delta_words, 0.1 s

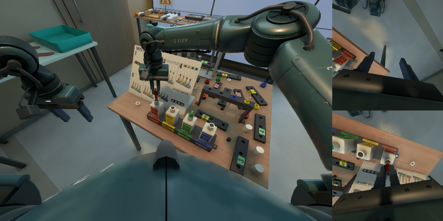R -47 344 403, -1 100 0, -100 -1 3, 12. L -300 314 231, 0 100 1, -100 0 0, 70. Base. Head 0 50. Camera 547, 0 77 64, 100 0 0

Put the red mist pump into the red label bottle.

R down 23 tipaway 0 close 3 L right 0 B500500500 E500500
